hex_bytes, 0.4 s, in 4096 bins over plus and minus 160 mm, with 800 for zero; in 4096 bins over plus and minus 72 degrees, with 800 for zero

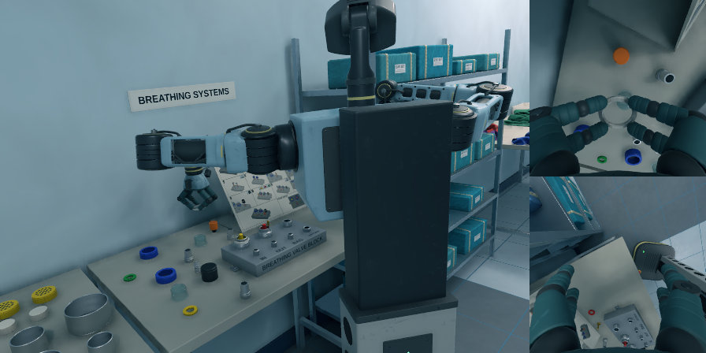R 400 289 1256, 0 100 0, 26 0 -97, 112, tips 19 -66 131, 19 66 131, -19 66 131, -19 -66 131. L -266 417 1211, -1 100 1, 90 1 -43, 22, tips 19 19 108, 19 -19 108, -19 -19 108, -19 20 109. Base. Camera 525, -2 25 97, 100 9 0

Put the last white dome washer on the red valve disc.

8008008008008008000008008008008008008008008008008008008008D7C987BD808804A25F1C8008097FE8007F880A8007F880C8008097FF800800800
